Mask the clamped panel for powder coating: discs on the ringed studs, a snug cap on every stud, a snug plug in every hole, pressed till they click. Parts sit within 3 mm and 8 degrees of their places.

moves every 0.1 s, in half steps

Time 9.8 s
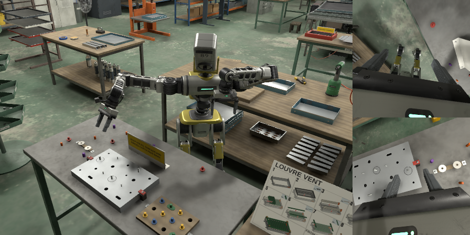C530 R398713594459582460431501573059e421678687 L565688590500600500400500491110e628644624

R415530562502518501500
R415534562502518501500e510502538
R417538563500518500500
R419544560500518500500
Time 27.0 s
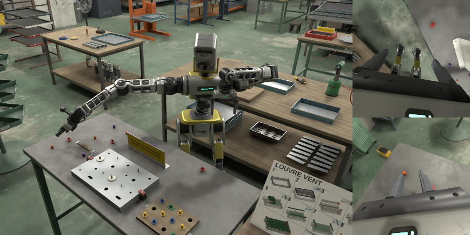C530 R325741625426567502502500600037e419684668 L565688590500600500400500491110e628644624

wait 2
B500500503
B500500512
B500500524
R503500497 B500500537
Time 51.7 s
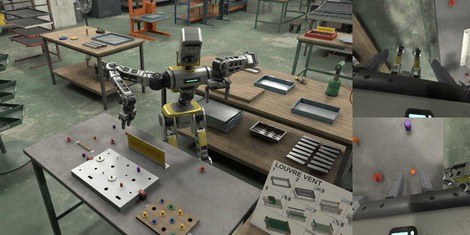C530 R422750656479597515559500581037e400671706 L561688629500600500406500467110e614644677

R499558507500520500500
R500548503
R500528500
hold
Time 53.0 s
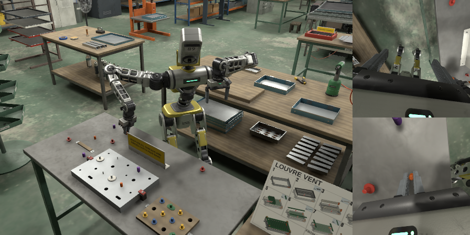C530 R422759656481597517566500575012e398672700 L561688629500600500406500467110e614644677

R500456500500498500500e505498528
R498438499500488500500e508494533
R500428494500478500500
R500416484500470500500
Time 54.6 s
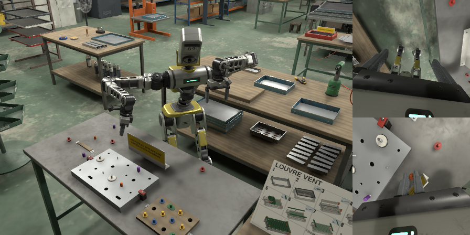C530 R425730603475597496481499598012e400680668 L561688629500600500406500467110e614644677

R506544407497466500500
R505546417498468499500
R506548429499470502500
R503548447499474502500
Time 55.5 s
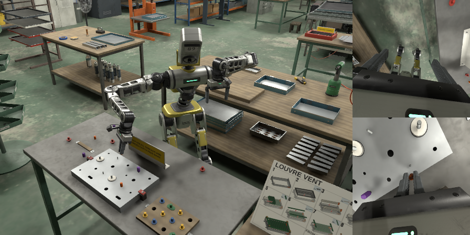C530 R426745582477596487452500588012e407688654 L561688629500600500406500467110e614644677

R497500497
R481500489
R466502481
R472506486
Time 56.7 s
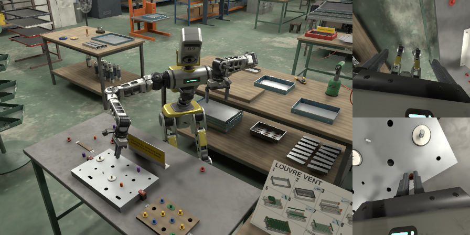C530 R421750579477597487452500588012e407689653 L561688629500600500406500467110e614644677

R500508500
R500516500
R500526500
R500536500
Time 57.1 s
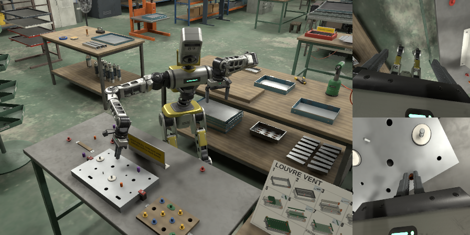C530 R421751579477596486452501588012e407690653 L561688629500600500406500467110e614644677

R500538500
hold
hold
hold
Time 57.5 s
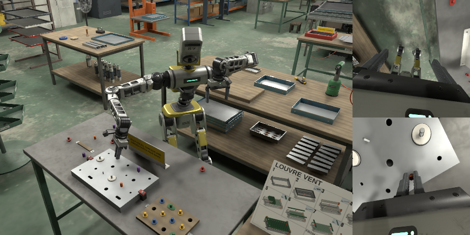C530 R421751579477596486452501588012e407690653 L562688629500600500406500467110e614644677

R500518500
R500504500504498498513
R500500500
hold
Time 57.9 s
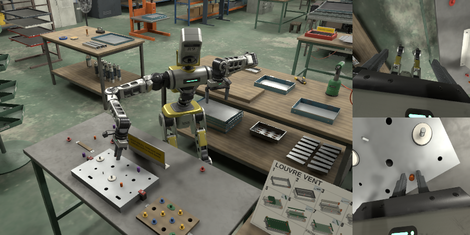C530 R421752579477597488451500587025e407690653 L561688629500600500406500467110e614644677

hold
R500494500
R500478500
R499458504500502500515
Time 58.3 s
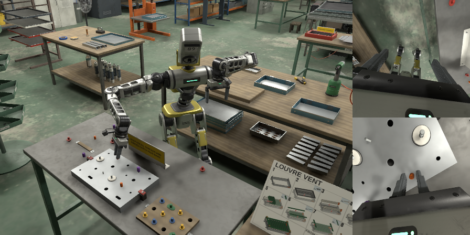C530 R421748580477597488452500588028e407689653 L561688629500600500406500467110e614644677

R495450524499510502500
R487452549497520503500
R479462577499526504500
R476472595499528504500
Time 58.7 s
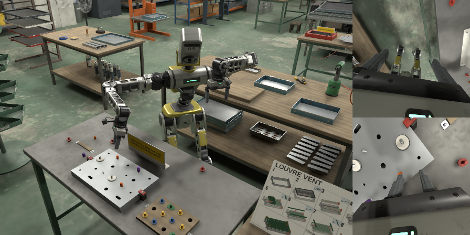C530 R417739592473596490466500594040e403684661 L561688629500600500406500467110e614644677

R474482604499528504500e475456578
R474486607500530503500
R474492607500530503500
R474494607500530506500
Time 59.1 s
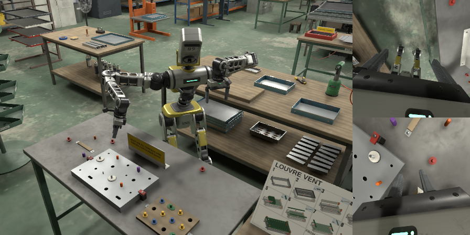C530 R412736615468595495487501599040e398673680 L561688629500600500406500467110e614644677

R475498608502530504500
R474500607502530504500e506464587
R474502607502530504500e513470586
R475504605502530504500e519470588
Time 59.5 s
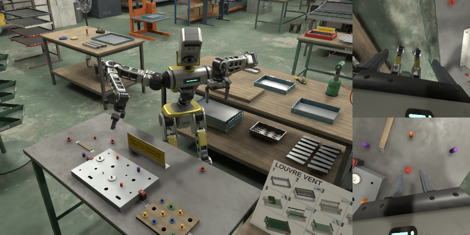C530 R406736639465594503510500600040e400665699 L561688629500600500406500467110e614644677

R475510605502530504500e526468583
R475514605502530504500e530472581
R475520605503530505500e532478576
R476528601503528505500e533484568
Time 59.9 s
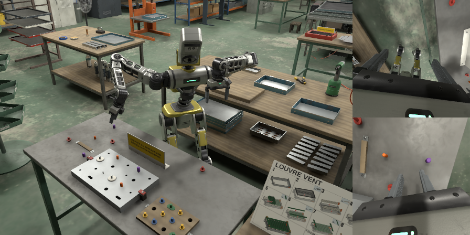C530 R401739659463592511529500596040e406659717 L561688629500600500406500467110e614644677

R478540592502528504500
R482550579502528504500
R488558553502524504500
R494560529503518503500
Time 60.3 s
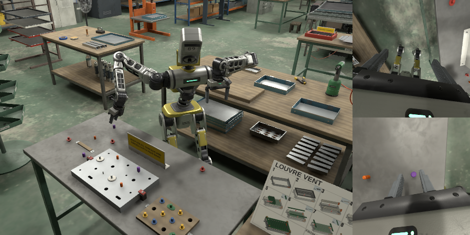C530 R397751676464591520549500587040e410659724 L561688629500600500406500467110e614644677

R498558511502510501500
R500550503
R500530500
hold
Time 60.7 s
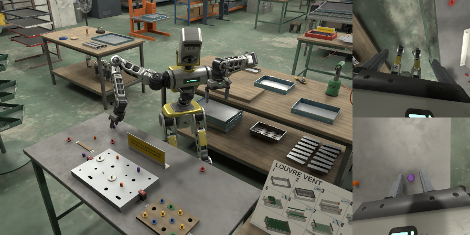C530 R397760677464591522552500586040e406663719 L561688629500600500406500467110e614644677

hold
hold
R500500500
R500500500500500500460
hold
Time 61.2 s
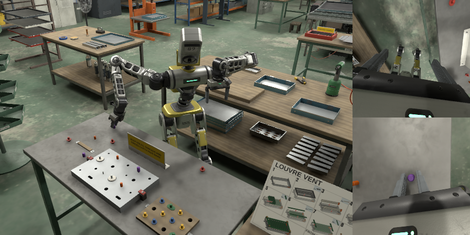C530 R397759677464591521552500586016e406663719 L561688629500600500406500467110e614644677

hold
hold
R500496500
R500480500
R500460497500498500500e516486519
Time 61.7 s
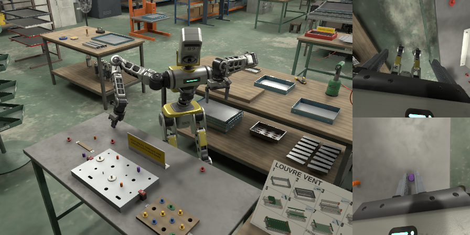C530 R397758677464591521552500586016e407662720 L561688629500600500406500467110e614644677

R504444480500488500500e515482513
R507440456502476501500e504484501
R512448428502468501500
R515460410501464498500
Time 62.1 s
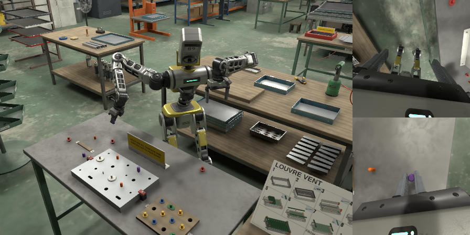C530 R399746668460590516538500593016e407659720 L561688629500600500406500467110e614644677

R517470401501462498500
R518476397500462500500
R519482395497462500500
R518484397497462500500e478530434
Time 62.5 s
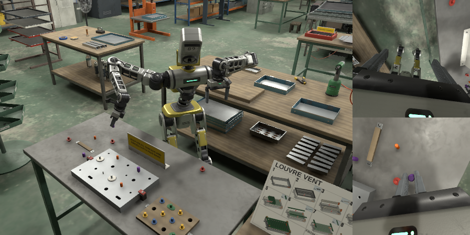C530 R403740646458591504510500600016e401662705 L561688629500600500406500467110e614644677

R518486397500462500500
R519488395500462500500
R519490395499462502500
R519492395499464502500
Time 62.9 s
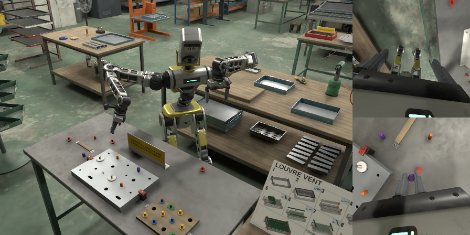C530 R407737623458591493481499598016e398669689 L561688629500600500406500467110e614644677

R519492395498464499500
R521494396498462499500
R521494396499462502500
R522496395499462502500
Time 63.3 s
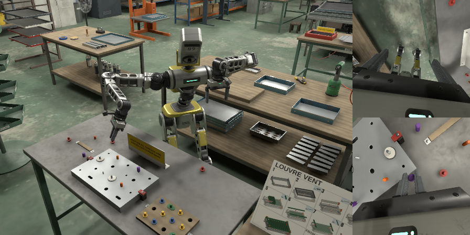C530 R411736600462591481455499589016e399676674 L561688629500600500406500467110e614644677

R522498395498462499500
R519498395498462499500
R519498395499462502500
R522502395499462502500
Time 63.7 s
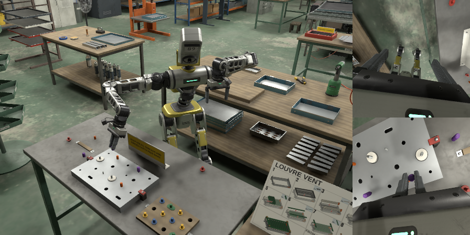C530 R416735577470591472431500573016e404685659 L561688629500600500406500467110e614644677

R522504395497464500500
R521506396497464500500e542524436
R518510402499464502500
R517514409499466502500
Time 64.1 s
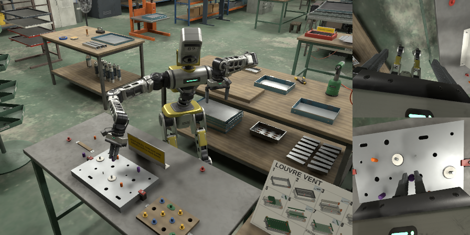C530 R421737555478591465414500551016e413691644 L561688629500600500406500467110e614644677

R515524428497472500500
R510526448497478500500
R504518474499488502500
R501506493500496500500
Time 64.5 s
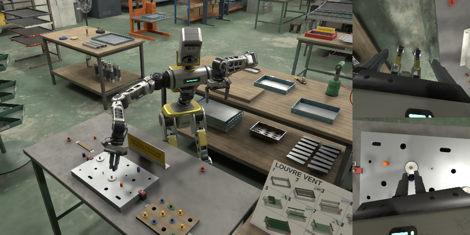C530 R423742543484591461407500536016e421694636 L561688629500600500406500467110e614644677

hold
hold
R491502479
R485504463
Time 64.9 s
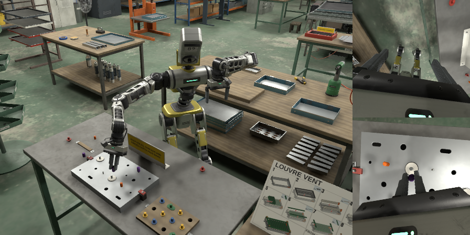C530 R422742542485591461407500536016e423694635 L561688629500600500406500467110e614644677

R488506471
R493508486
R497510495
R498512499
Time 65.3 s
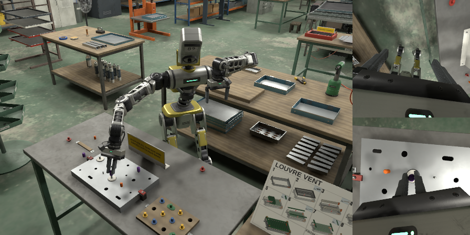C530 R421744538485591461407500536016e428695631 L561688629500600500406500467110e614644677

R500514500
R499514502
R500514500
R500506500
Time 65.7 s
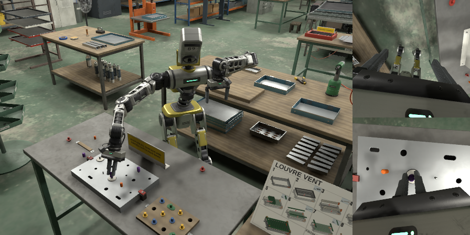C530 R421747538485591461407500536016e428696631 L561688629500600500406500467110e614644677

hold
hold
R500510500
R500524500
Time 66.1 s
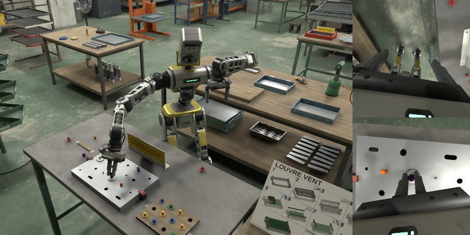C530 R421748538485591461407500536016e428696631 L561688629500600500406500467110e614644677

R500538500
R500546500
R500548500
hold
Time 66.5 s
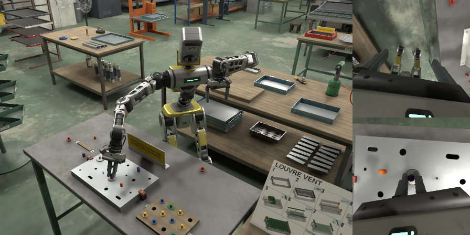C530 R421750538484590458407501537017e428698632 L562688630500600499406500467110e614644677

R499544502
hold
R499540502
R500522500
R500504500506498500513
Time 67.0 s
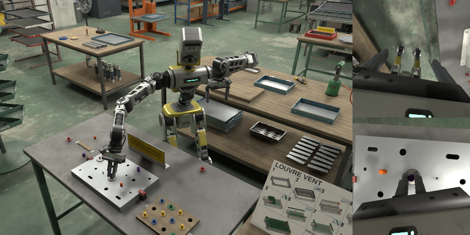C530 R421750538484590459407501537016e427697632 L561688629500600500406500467110e614644677

R500500500
hold
hold
R500494500
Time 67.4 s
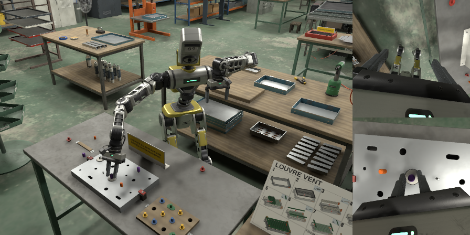C530 R421749538485591460407500536029e428697631 L561688629500600500406500467110e614644677

R500476500
R497454503500502500511
R480446520499508502500
R463452540496512502500
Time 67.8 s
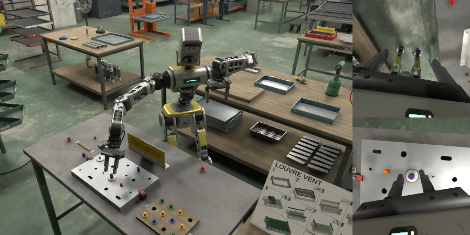C530 R420743538484590460407500537040e425694633 L561688629500600500406500467110e614644677

R443466559496516502500
R432482576496518502500
R426492579495518503500
R425498581495518503500
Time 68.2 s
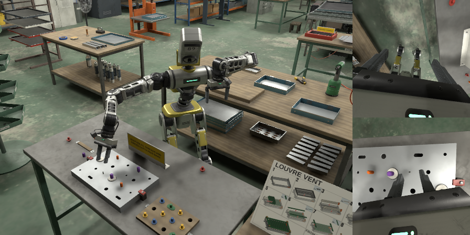C530 R405736554476588459413500550040e410690648 L561688629500600500406500467110e614644677

R427504582496518502500
R425508581496518502500
R425512581495520503500
R426514579495520503500
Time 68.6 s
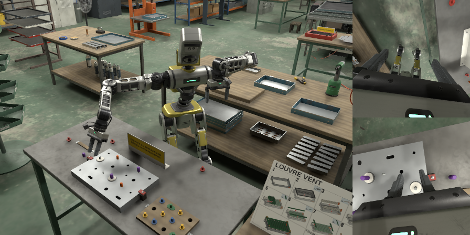C530 R389738572469586459421500562040e401681666 L561688629500600500406500467110e614644677

R428520580496518505500e484464565
R429526579496518505500
R432536573497518503500
R438544566497518503500
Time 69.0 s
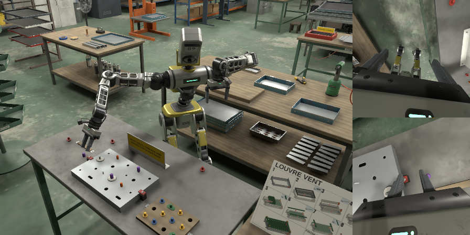C530 R373743589461584462431500572040e399673678 L561688629500600500406500467110e614644677

R457552547497514503500
R475556529497512503500
R490558512
R497552503
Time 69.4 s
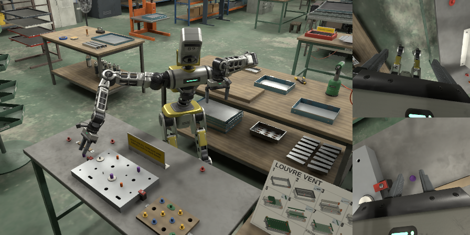C530 R367755596456582464437501578040e399673678 L561688629500600500406500467110e614644677

R500532500
hold
hold
hold
hold
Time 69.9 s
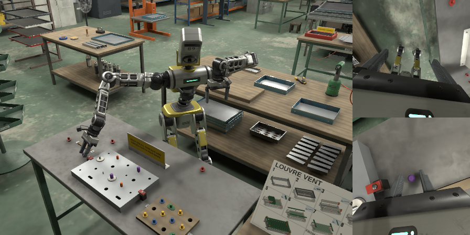C530 R367759596456582464437500578040e399674676 L561688629500600500406500467110e614644677

hold
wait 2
R500500500500500500460
hold
hold
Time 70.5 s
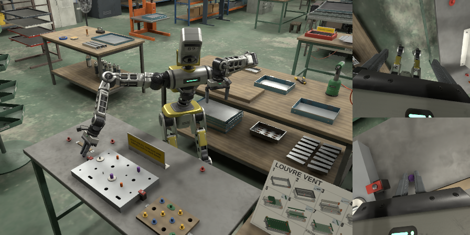C530 R367759596456582464437500578016e399674676 L561688629500600500406500467110e614644677

hold
R500488500
R500468500
R507450495
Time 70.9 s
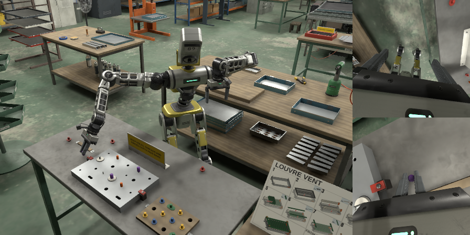C530 R367756596456582464437500578015e399673677 L561688629500600500406500467110e614644677

R519440490500496500500
R538442483500492500500
R559450474500490500500
R575462465502488501500
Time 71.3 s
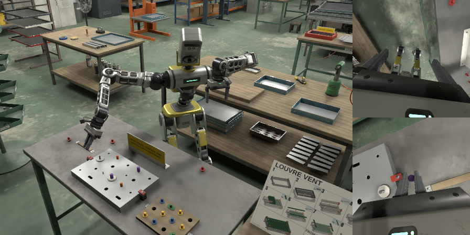C530 R377743592458582461432500574015e399671680 L561688629500600500406500467110e614644677

R584472461500488500500
R582482463500490500500
R577490466500490500500
R566502470500490500500
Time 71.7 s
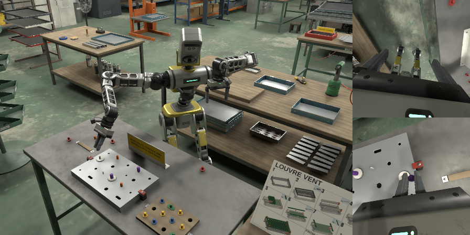C530 R394739584461582458427500568015e399674675 L561688629500600500406500467110e614644677

R549514477500492500500
R533516486
hold
R503502500
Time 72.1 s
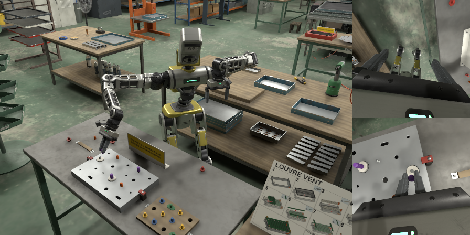C530 R400742581462582457425500566015e400677671 L561688629500600500406500467110e614644677

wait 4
R499500502
hold
hold
hold
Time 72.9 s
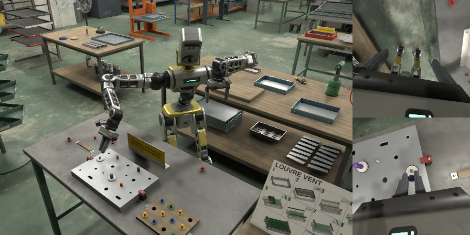C530 R400742582462582457425500566015e400677671 L561688629500600500406500467110e614644677

R486502485
R474504472
R480508475
R492510488
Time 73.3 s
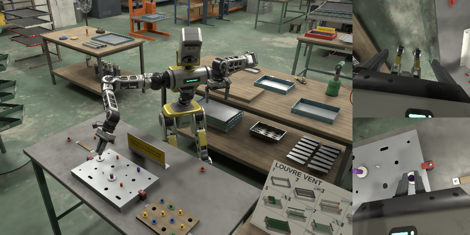C530 R396743577462582458425500566015e400679668 L561688629500600500406500467110e614644677

R497510497
R500512500
R500514500
R500516500
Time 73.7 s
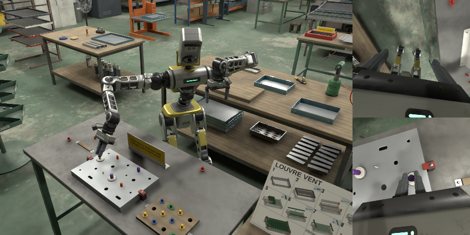C530 R396745577462582457425500566015e400679668 L561688629500600500406500467110e614644677

hold
hold
hold
hold
R500510500
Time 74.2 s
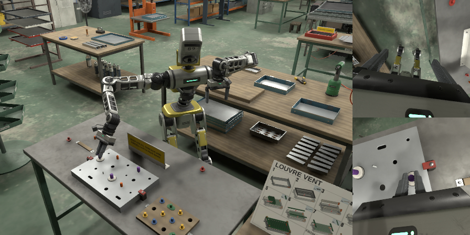C530 R396747577462582457425500566015e401680667 L561688629500600500406500467110e614644677

R500524500
R500534500
R500540500
R500542500
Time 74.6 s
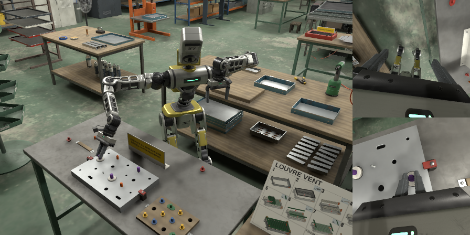C530 R396749577461580455425501566016e401680667 L562688630500600499406500467110e614644677

hold
R500540500505498497500
hold
hold
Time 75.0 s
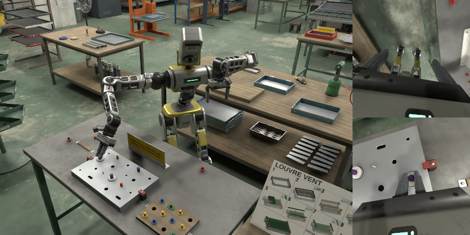C530 R396749577461580455425501566015e401680667 L562688630500600500406500467110e614644677

R500520500
R500504500505500497513
R500500500
hold
